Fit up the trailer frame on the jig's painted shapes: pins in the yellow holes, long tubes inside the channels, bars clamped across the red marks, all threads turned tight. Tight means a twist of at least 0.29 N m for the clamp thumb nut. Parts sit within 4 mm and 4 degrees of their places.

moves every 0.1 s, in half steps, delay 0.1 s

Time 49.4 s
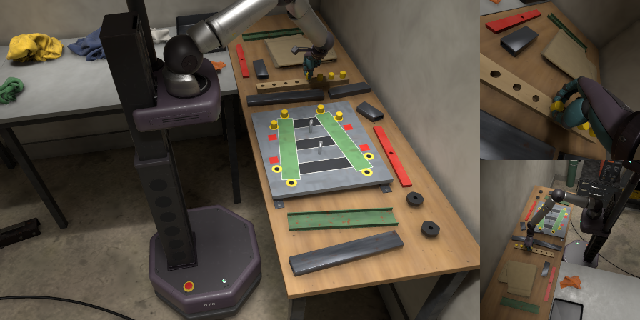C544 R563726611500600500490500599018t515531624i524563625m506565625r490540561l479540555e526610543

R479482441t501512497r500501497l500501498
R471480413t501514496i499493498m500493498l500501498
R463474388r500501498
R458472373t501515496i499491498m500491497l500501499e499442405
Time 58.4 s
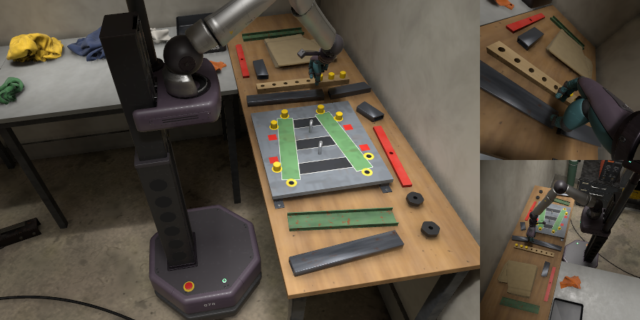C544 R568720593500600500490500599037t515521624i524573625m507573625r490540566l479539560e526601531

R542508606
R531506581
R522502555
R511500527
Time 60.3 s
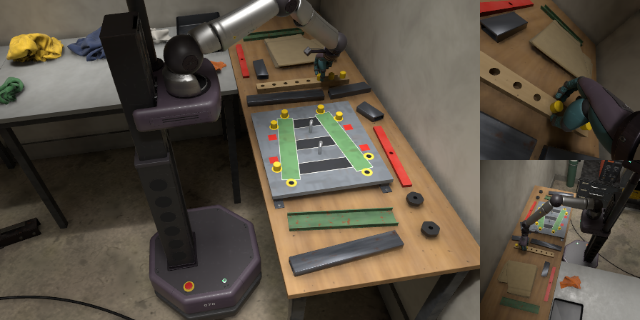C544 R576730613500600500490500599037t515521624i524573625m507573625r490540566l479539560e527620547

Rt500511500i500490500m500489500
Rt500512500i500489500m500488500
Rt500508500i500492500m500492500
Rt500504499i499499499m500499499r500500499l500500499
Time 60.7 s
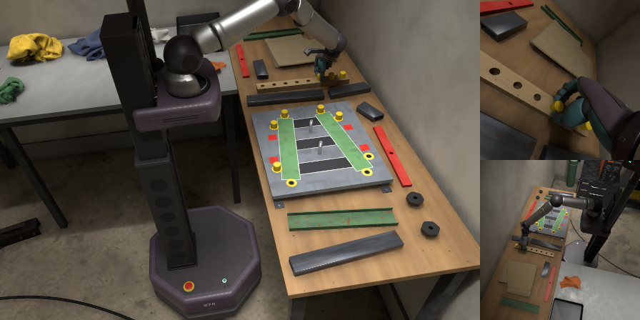C544 R576730613500600500490500599020t515529625i524564625m507564626r490540566l479539560e527621547

Rt501509497i499498499m499497498r500500497l500500498
Rt501516495i499495498m499493497l500500497
R498494499t501509497i499496499m500495498r500500497l501500497
R498486499t500509498i499494499m500494498r500500497
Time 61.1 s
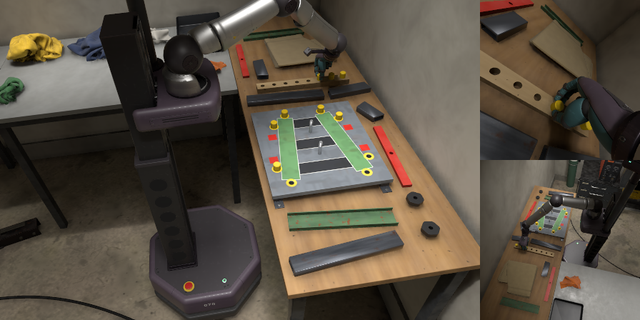C544 R576730613500600500490500599018t515532624i524565625m506565625r491540563l479539557e527621547

R498474499t500508498l501501497
R500464497r499500497
R499464492i500496499l500500498e498478493
R501472480t501511497i500495499r500500497l500500498e503480484
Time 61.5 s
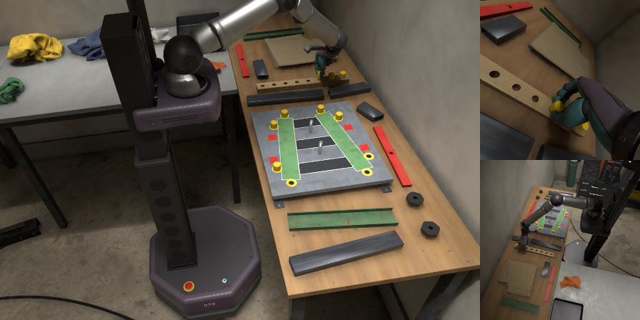C544 R576726613500600500490500599018t515531624i523564625m506564625r490540560l479540554e527618547

R505480457t501512496i499495498m500494497l500500498e507480472
R511480428t501514496i499494498m500493497r500501498l500501498e512474458
R514478399t501515496i499493498m500492497e512464442
R518472382l500501499e514462431
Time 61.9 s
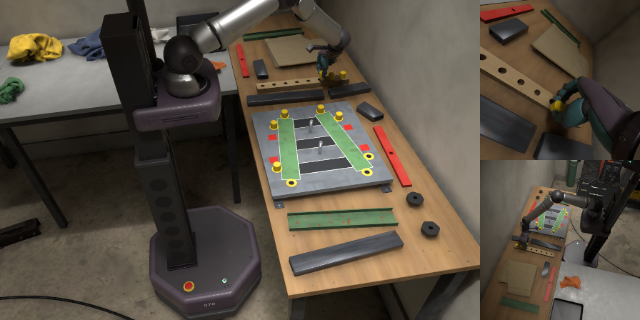C544 R577723605500600500490500599018t515531624i524564625m506564625r490540558l479540552e527614543

R520470370r500501499l500501499e512462427
R521470366e509466427
R519470365e505468429
R519472365r499501499l500501500e504474430
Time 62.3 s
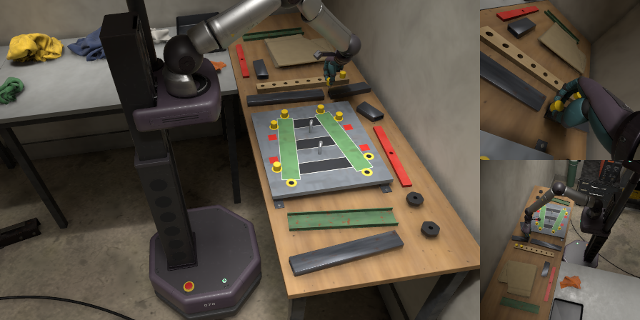C544 R581718583500600501490499599018t515531624i524563625m506564625r490541557l478541551e529606530

R521470366e502478432
R521472366e501482433
R520474373e502486439
R517480386e501492446
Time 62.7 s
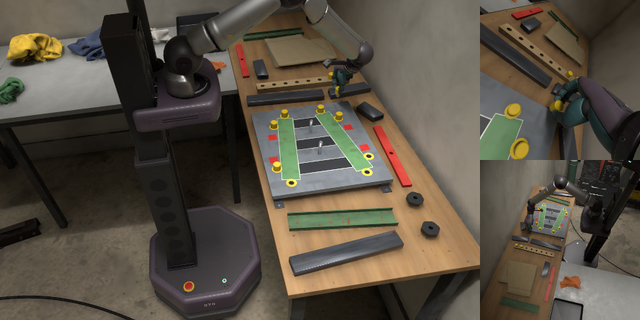C544 R585714560500600501490500599018t515531624i524563625m506564625r490542556l478542551e530602518

R515484401e502498454
R512492411e502504460
R511496418e504508464
R510500425e505512465
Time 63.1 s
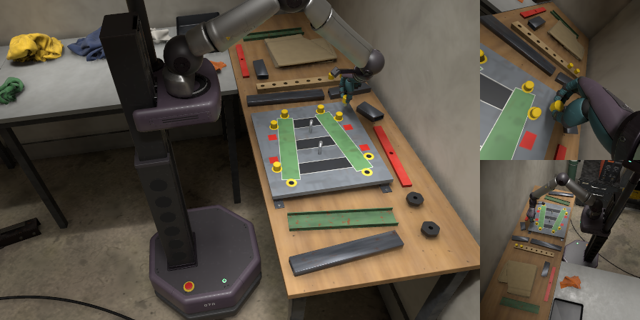C544 R588711543500600500490500599018t515531624i524563625m506564625r490542556l478542551e530600509

R513502419e507516464
R514508405e510524456
R517514386e511532449
R519520375e513542441
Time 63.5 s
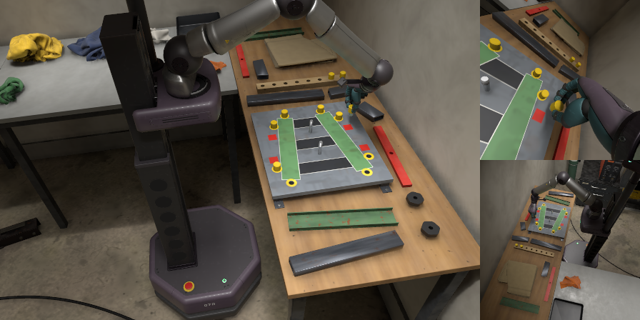C544 R590712530500600500490500599018t515531624i524563625m506564625r490542556l478542551e530602502

R520524368
R520526368
R520526370
R518524379e513566459
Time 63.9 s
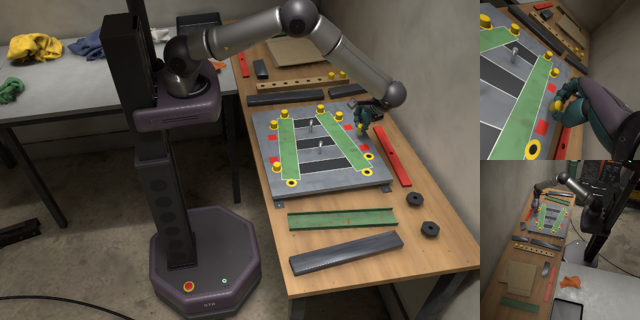C544 R595717505500600501490499599018t515531624i524563625m506564625r490542556l478542551e533610492

R516520396
R510514425
R506508453
hold
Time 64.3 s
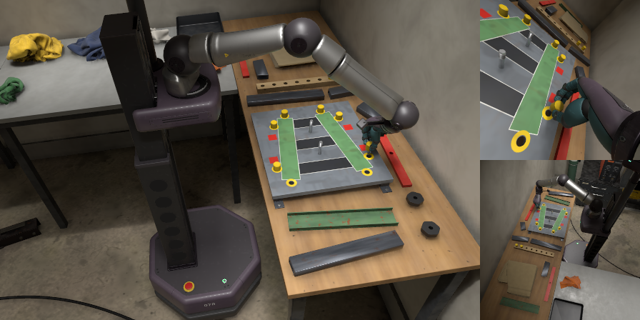C544 R598720488500600501490499599018t515531624i524563625m506564625r490542556l478542551e534620485

hold
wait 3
R497498500
R497500500497500500500
R497506500
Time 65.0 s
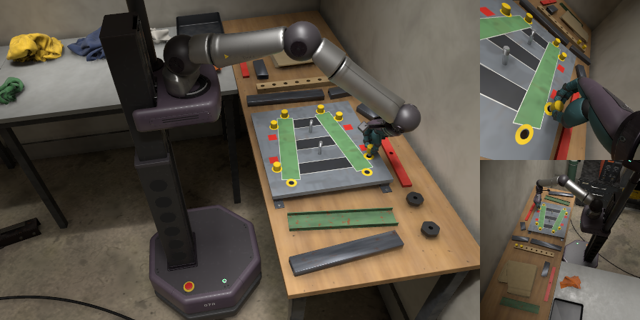C544 R598721486500600500490500599018t515531624i524563625m506564625r490542556l478542551e534622484

R497510500
R497512500500500500500
R498512499
R498512499
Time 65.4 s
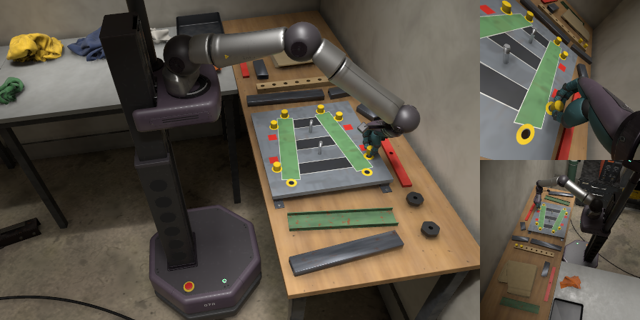C544 R598722486500600499490501599018t515531624i524563625m506564625r490542556l478542551e535623484

R497512500
R497512500
R497512500
hold
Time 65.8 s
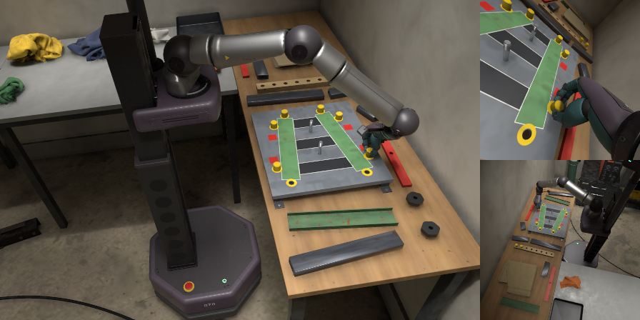C544 R598725486500600500490500599018t515531624i524563625m506564625r490542556l478542551e535625484

R497504500
hold
hold
Rt500512496i498494498m500494498r500501500
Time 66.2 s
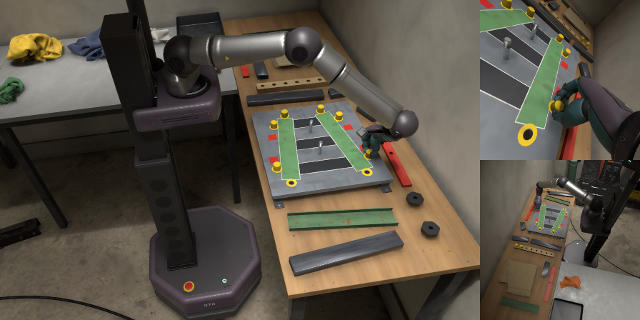C544 R598726486500600500490500599018t515531624i524563625m506564625r490542556l478542551e535626484

Rt500505498i499497499m500497499
Rt500499500i500501500m500501500r500499500
Rt501497500i501503500m500503500r500499500
R498498499t501496500i501505500m500505500
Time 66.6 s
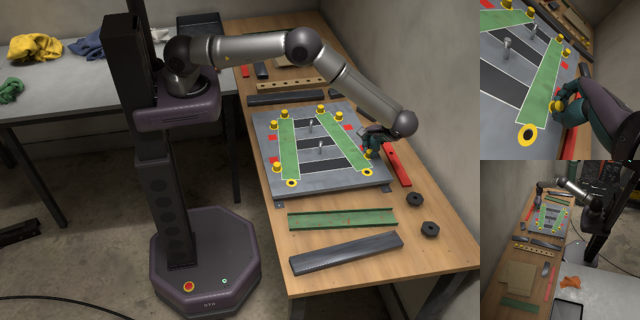C544 R598726486500600500490500599019t515530624i524564625m506565625r490543556l478542551e535626484

Rt500493500i500507500m500507500r500500503l501498502
Ri499505500m500504500r500499504l500499503
Rr500497505l501498506
Rr500499506l500499504
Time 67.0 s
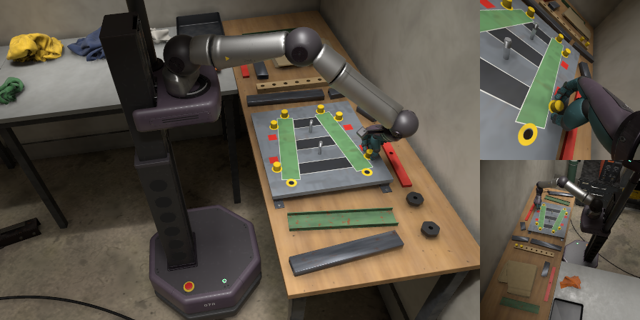C544 R598726486500600499490501599032t515524624i524571625m506571625r490541559l478541553e535626484

hold
R499496502r500501503l500500502
R499488502r500500502
R497476503t500498500i500502500m500502500
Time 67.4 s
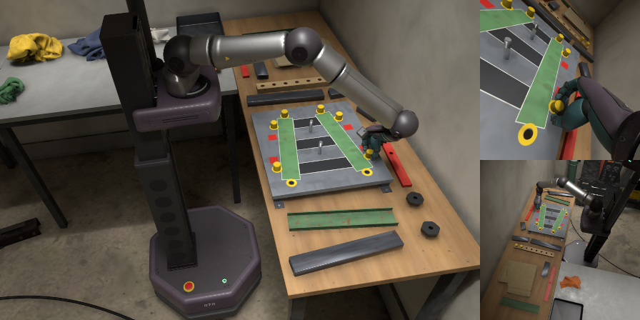C544 R598726486500600499490501599034t515522624i524571625m506571625r490540564l478540557e535626484

R495460522r500500501l501500501
R494448547
R493454583e495442540
R490472612l500499501e497450550
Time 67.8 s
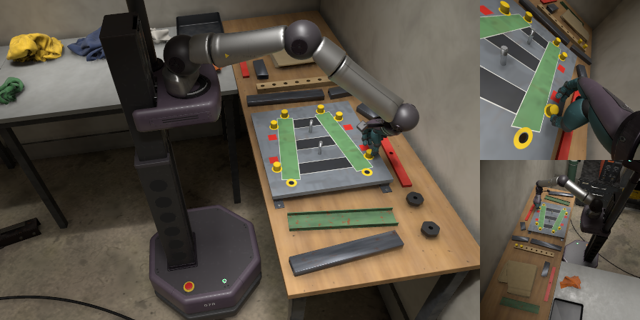C544 R598721489500600500490500599037t514521624i524573625m506573625r490540566l479540559e535620486

R487490630
R488496636
R487496637
R488496639e499480564
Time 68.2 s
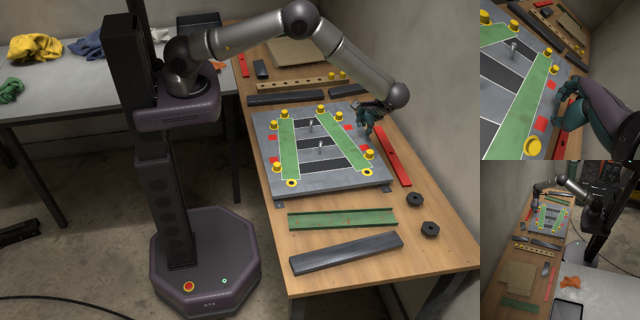C544 R596717510500600499490501599038t514521624i524573625m506573625r490540566l479539559e534612496

R488496639
R489498637
R488500636
R488502636
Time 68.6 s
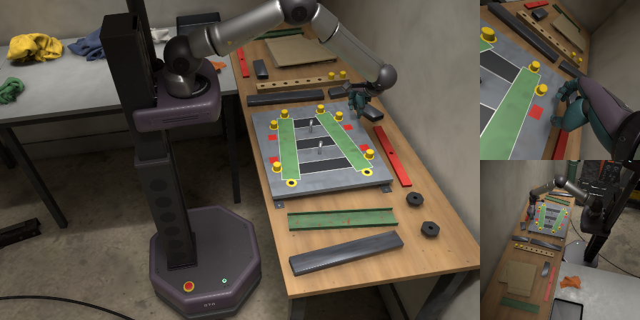C544 R594717534500600499490501599038t514521624i524573625m506573625r490540566l478539560e533609508

R488502636e497506563
R488504636
R488506636
R488508636
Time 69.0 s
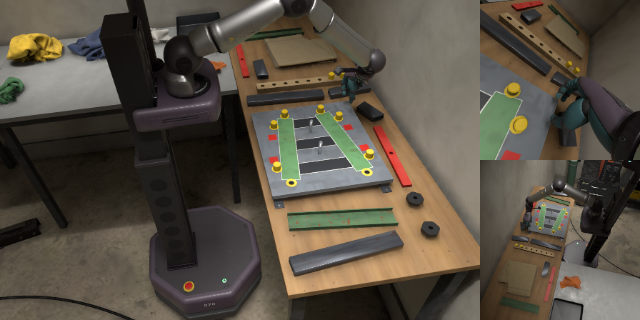C544 R593718558500600499490501599038t514521624i524573625m506573625r490540566l478539560e533609520

R488508636
R488508636e491534570
R489510634501500498500e492542566
R489510634
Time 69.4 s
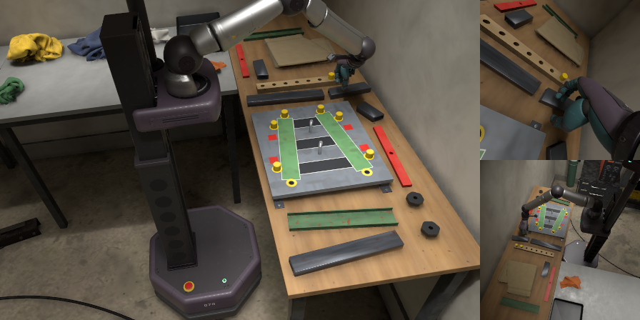C544 R591720582500600499490501599038t514521624i524573625m506573625r490540566l478539560e531614533

R489508629
R489508619
R490506593
R493504565
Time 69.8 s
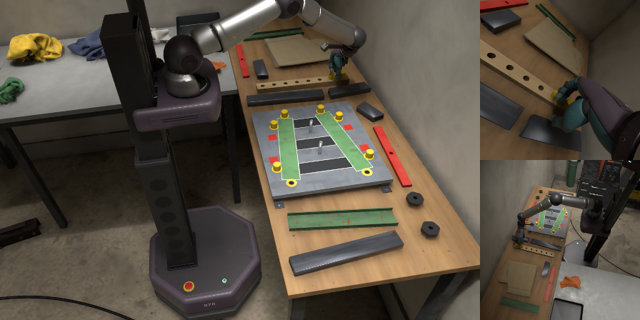C544 R589722605500600499490501599038t514521624i524573625m506573625r490540566l478539560e529622545

R495500535
hold
R499498502
hold
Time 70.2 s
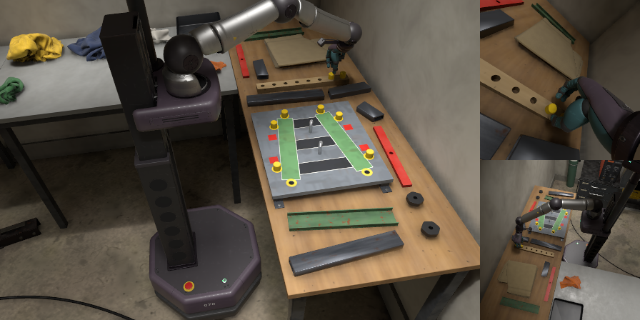C544 R588722614500600499490501599038t514521624i524573625m506573625r490540566l478539560e527627550

hold
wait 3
R497496495
hold
hold
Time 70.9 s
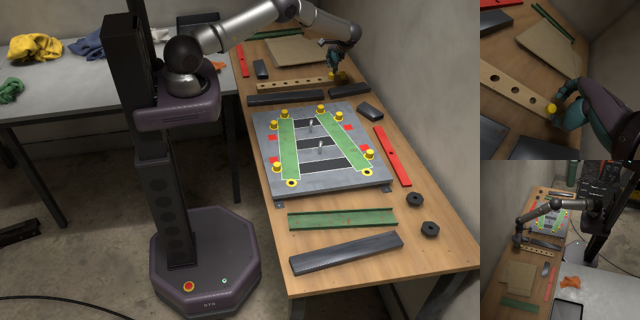C544 R588722614500600500490500599038t514521624i524573625m506573625r490540566l478539560e527627550

hold
R498506496
R498514499
R498528499
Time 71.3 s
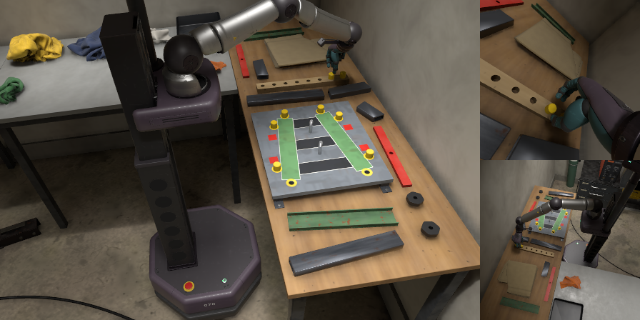C544 R588722614500600500490500599038t514521624i524573625m506573625r490540566l478539560e527626550

R498536499
R497536497
R497528497
hold
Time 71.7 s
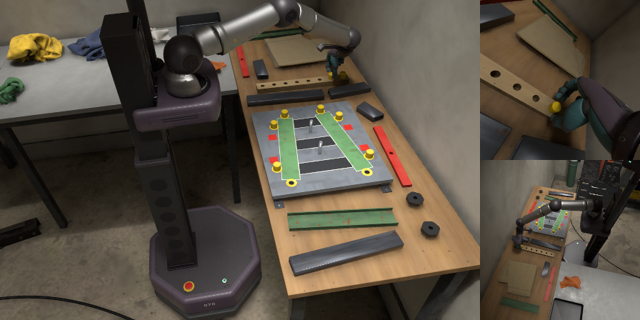C544 R588728614500600500490500599038t514521624i524573625m506573625r490540566l478539560e528631550

R498506496
hold
Rt501505500i500495500m500494500
Rt501511500i500489500m500488500
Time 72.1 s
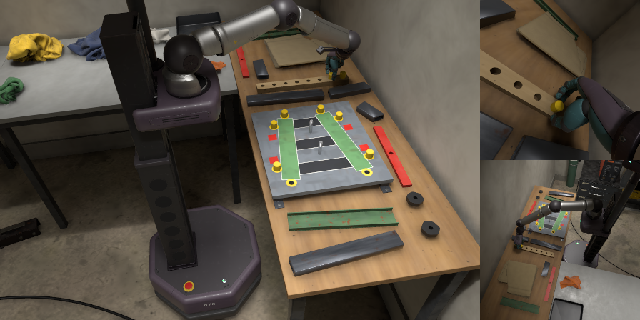C544 R588730614500600500490500599038t514521624i524573625m506573625r490540566l478539560e528633550

Rt500511500i500489500m500488500
Rt500501500i500499500m500499500
Rt500503498i500501499m500500498r500500499l500501499
Rt501510496i499498498m499497497r500500497l501500497
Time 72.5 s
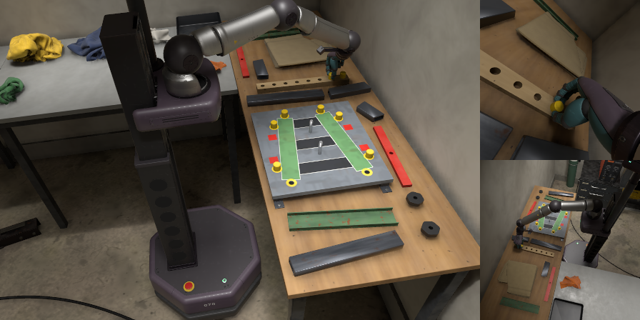C544 R588730614500600500490500599021t515529624i524564625m507564626r490540566l478539560e528633550

R497496497t501514496i499495498m499494497l501501497
R498488499t501511497i499495499r500500497
R498478499t501511497i499493499m500493498r500500497l501501498
R498468499l500500498
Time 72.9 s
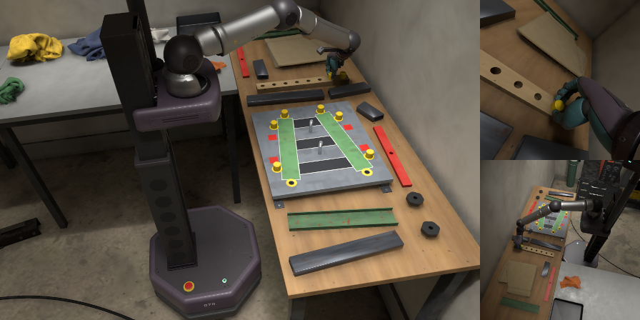C544 R588730614500600500490500599018t516532623i523565624m506565624r490540563l479540557e528633550

R498462496m500493498r500500497l500500498e502476491
R496468486t500512497i499492498m500493498r500500497l500500498e503472487
R499476470
R499482439t500513497m500493498r500501497l500501498
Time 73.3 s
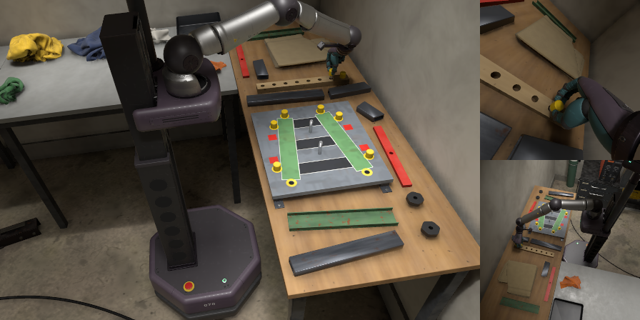C544 R588725613500600500490500599018t515531623i523565625m506564625r490540560l479540554e528628549

R501480412
R500476388502500501500
R500472375t501514496r500501499l500501499
R501470368e510444425
